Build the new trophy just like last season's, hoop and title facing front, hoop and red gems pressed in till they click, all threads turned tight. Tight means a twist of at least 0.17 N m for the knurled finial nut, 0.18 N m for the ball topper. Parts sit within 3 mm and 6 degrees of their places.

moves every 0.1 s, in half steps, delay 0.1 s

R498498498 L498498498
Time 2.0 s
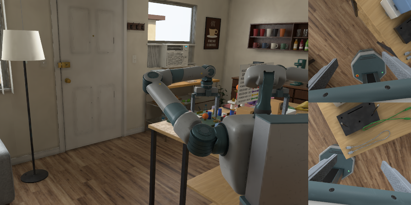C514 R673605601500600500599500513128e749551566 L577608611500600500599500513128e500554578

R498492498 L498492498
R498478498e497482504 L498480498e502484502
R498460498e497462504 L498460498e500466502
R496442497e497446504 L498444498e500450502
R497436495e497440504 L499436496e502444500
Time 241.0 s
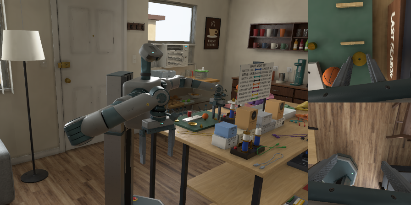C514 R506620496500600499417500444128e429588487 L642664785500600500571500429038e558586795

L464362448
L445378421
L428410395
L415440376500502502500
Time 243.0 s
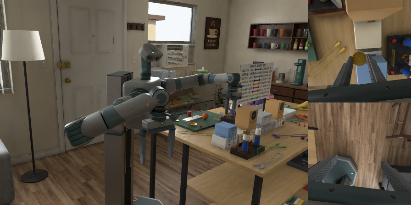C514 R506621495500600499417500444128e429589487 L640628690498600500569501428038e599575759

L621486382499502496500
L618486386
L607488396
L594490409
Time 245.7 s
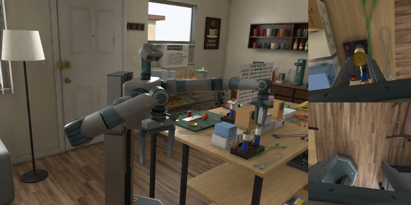C514 R506621495500600500417500444128e429589488 L677631648500600500560500420038e618575708

L499534504500544500500
L499524504
L497516504
hold
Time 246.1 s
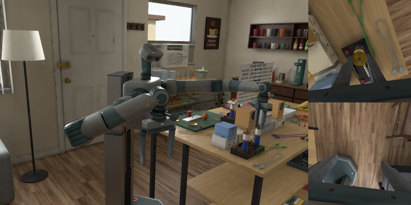C514 R506621495500600500417500444128e429589487 L677636648500600500539500408038e618577709

hold
L500502502
hold
hold
L500500502500500500518
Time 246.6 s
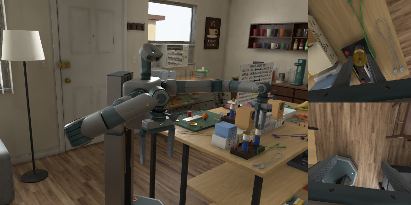C514 R506621495500600500417500444128e429589488 L677637648500600500538500408038e618578709

hold
hold
hold
hold
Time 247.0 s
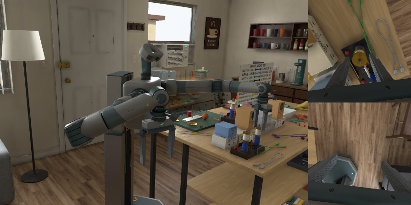C514 R506621495500600500417500444128e429589488 L677637648500600500538500408056e618578709

L497484504
L497470505
L488444518500498500500
L476428538
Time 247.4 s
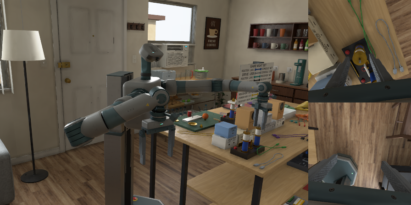C514 R506621495500600500417500444128e429589488 L677635648500600500538500408056e618577709

L454440576500494500500
L432468612500492500522
L414494639500490500500e458504665
L407508650500490502500e444510672
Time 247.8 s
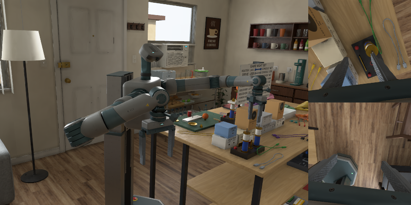C514 R506621495500600500417500444128e429589488 L670627660501600500541500409078e615574721

L403514653500490502500
L401516653499490504500
L401518653499488504500
L401518653500488502500
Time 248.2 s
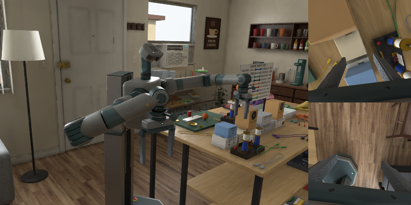C514 R506621495500600500417500444128e429589488 L655629684501600500546499411078e606575748

L402518655500490502500
L402516655500490502500
L400518655502490502500
L401518653502488502500
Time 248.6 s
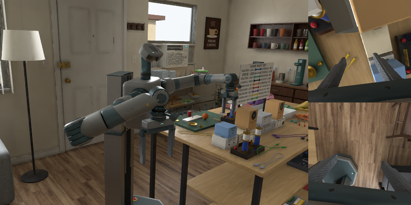C514 R506621495500600500417500444128e429589488 L640631708501600500551499414078e589578772

L401516651502488502500
L403516651500488502500
L405516654500490502500
L406516656500490502500
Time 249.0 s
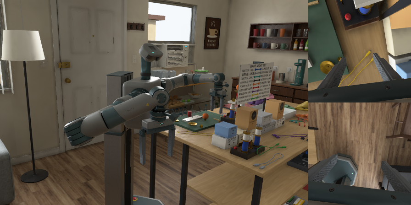C514 R506621495500600500417500444128e429588488 L624634732501600500557499418078e567581790

L410516657502490502500
L414516658502490502500e350508553
Re504506499 L418516659502490502500e353510541
Re500496500 L422514659500488500500e359512530
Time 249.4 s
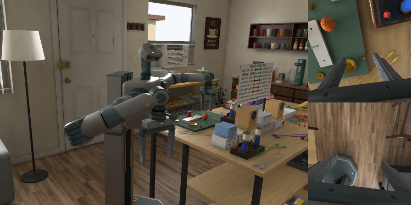C514 R506621496500600500417500444128e429589487 L610637758500600500561500421078e542582801

L425516662500488500500e367510521
L428516661502490500500e381508514
L436516650502490500500e398506507
L444516629502492500500e418502503
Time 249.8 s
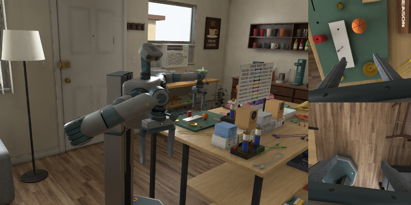C514 R506621496500600500417500444128e429588487 L599640783500600499566499424078e520584805

L461522588e445502501
L478528548e469500500
L490524520502498500500e488502500
hold
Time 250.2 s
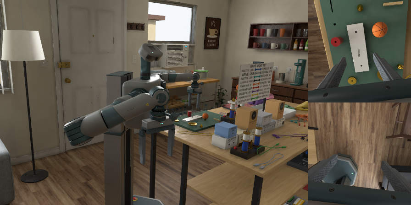C514 R506620496500600499417500444128e429588487 L593643797500600499568499426078e509584806

hold
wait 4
L498498498
hold
hold
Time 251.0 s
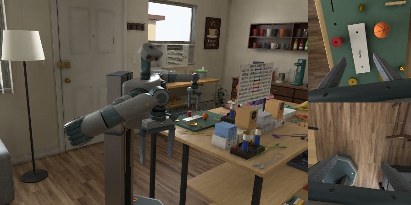C514 R506620496500600499417500444128e429588487 L593645797500600500568500427078e509584806

hold
L498508498
L498522498
L498546498
L500568500
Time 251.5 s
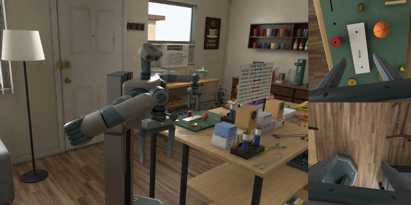C514 R506620496500600499417500444128e429588487 L593647797500600500568500427078e509584806

L500590500e502508498
L500600502e506512499
L498594500
L498578500
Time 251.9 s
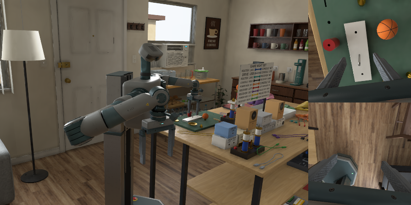C514 R506620496500600500417500444128e429588487 L593661797500600500568500427078e509585806

L498554500
L498534500
hold
hold
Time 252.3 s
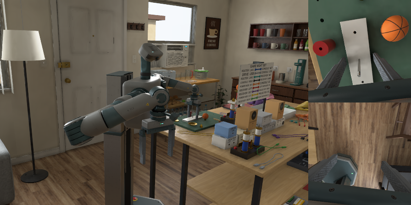C514 R506620496500600499417500444128e429588487 L593670797500600500568500427078e511585806

hold
L498498500500500500477
hold
hold
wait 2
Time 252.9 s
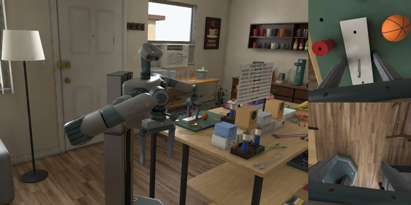C514 R506620496500600499417500444128e429588487 L593671797500600500568500427078e511585806

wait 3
L500486500
L500468500
L502434492
L501406476e494496501
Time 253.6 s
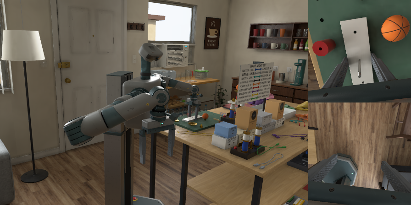C514 R506620496500600499417500444128e429588487 L593669797500600500568500427064e511585806

L507388438e510500500
L513390400e531500500
L518410365500502500500e553498499
L520434343e574496497
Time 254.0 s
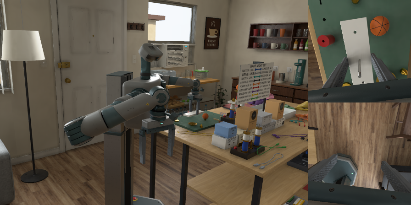C514 R506620496500600499417500444128e429588487 L594654789500600500568500427064e511585806

L523452331e593496493
L524460327498502500500
L526462326
L530462325498504500500
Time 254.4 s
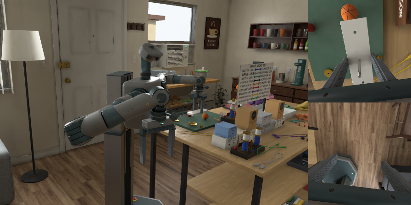C514 R506620496500600499417500444128e429588487 L598645764500600501568500426064e525584805

L536462326
L544462327
L550462331
L557462332e672482411
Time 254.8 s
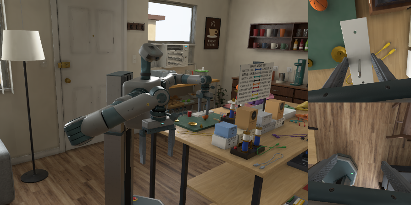C514 R506621496500600499417500444128e429588487 L604640737500600500567500425064e548582799

L565460336500502500500e665472402
L570460339
L577460344
L583460346498502498500
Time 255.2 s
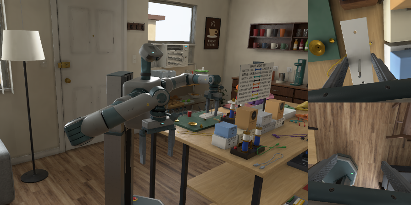C514 R506621495500600499417500444128e429588487 L615635710499600500566501425064e575579784

L587460348498502498500
L591462349
L590462351498502498500
L592462352e589474347
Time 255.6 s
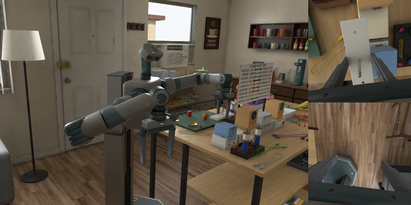C514 R506621495500600499417500444128e429588488 L629629686499600500566501425064e596575763

L592462354498504498500e578470343
L591462356e566470342
L585466367e552472349
L573474384
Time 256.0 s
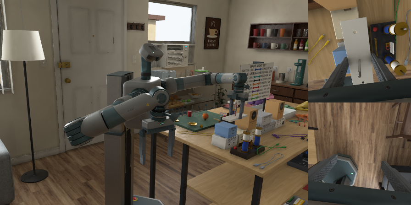C514 R506621495500600499417500444128e429588488 L644624662499600500565501424064e610570738

L552492419
L532508454
L516512481
L507508497
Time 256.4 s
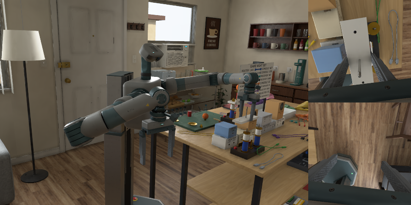C514 R506621495500600500417500444128e429588488 L653622647499600500564501423064e615568721

hold
hold
hold
hold
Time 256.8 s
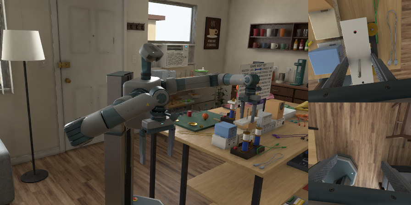C514 R506621495500600500417500444128e429588488 L655624646500600500564500423064e615569720

hold
L499496506
L498494508
hold
hold
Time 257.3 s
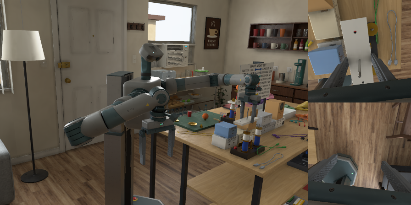C514 R506621495500600500417500444128e429588488 L655624646500600500564500423064e615569720

hold
hold
L506498491
L516500481
L528504463
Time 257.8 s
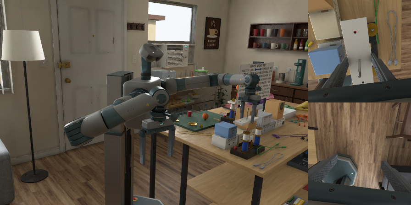C514 R506621495500600500417500444128e429588488 L655624646500600500564500423064e615569720

L538506453
L536510454
L530512465
L517514479
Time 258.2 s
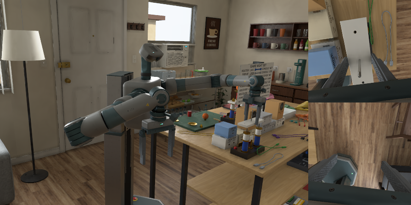C514 R506621495500600500417500444128e429588488 L660625639499600500564500423064e617570711

L508518491
L502524498
L500530502
L498530502
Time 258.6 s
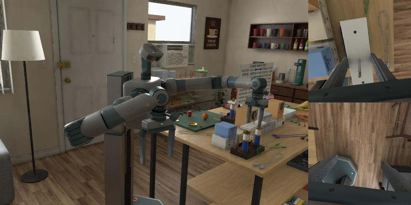C514 R506621495500600500417500444128e429588488 L663629636500600500564500423064e617572708

L497528504
L497518504
hold
hold
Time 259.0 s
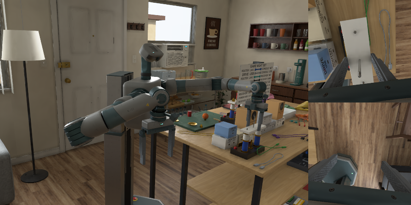C514 R506621495500600500417500444128e429588488 L663634636500600500564500423064e618574708

hold
L498500502500500500514
hold
hold
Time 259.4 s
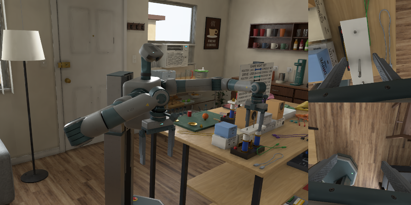C514 R506621495500600500417500444128e429588488 L663634636500600500564500423078e618575708

hold
L499494504
L499480504
L499454504
L498422502
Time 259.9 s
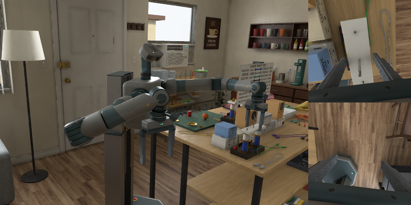C514 R506621495500600500417500444128e429588488 L663633636500600500564500423078e618574708

L494390509
L488366520
L474372546500488500500e486430528
L457404579500464500500e476430575
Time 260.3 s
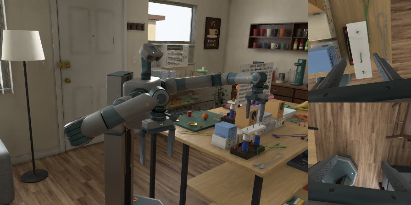C514 R506621495500600500417500444128e429588488 L662616638500600500564500423078e617567708

L441454608500444500460e470454616
L430502630500434500500e464484644
L424538641500432502500
L421558645500432502500
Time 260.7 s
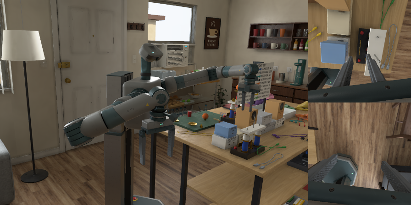C514 R506621495500600500417500444128e429588488 L653609654501600500583499445038e612558724

L419568645500432502500
L417570644500432502500
L417570644499432504500
L419570645499432504500
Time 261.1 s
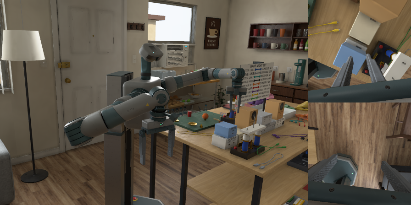C514 R506621495500600500417500444128e429588488 L641619677501600500598499479038e604563749

L418572646500432502500
L419572645500434502500e396542627
L419570645500434502500
L419568643500434502500
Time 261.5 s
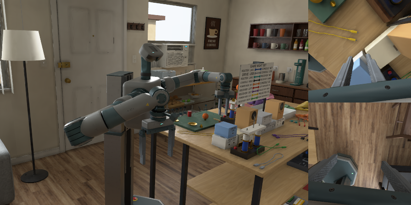C514 R506621495500600500417500444128e429588488 L628631700501600500599499516038e589571771

L419568643500434502500
L419568643502434502500
L419568643502432502500
L419568643502432500500
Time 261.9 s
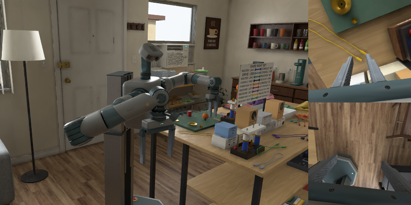C514 R506621495500600500417500444128e429588488 L616642722500600500586500551038e568578789

L426570630500440500500
L439574608500450500500
L458572575500466500500
L475562542502480500500
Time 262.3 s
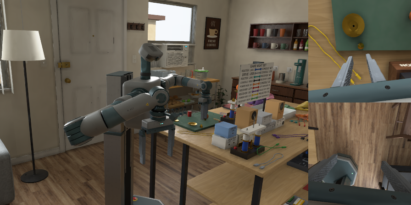C514 R506620496500600500417500444128e429588488 L605653742500600499565500576038e545584800

L488544520
L494524507
hold
hold
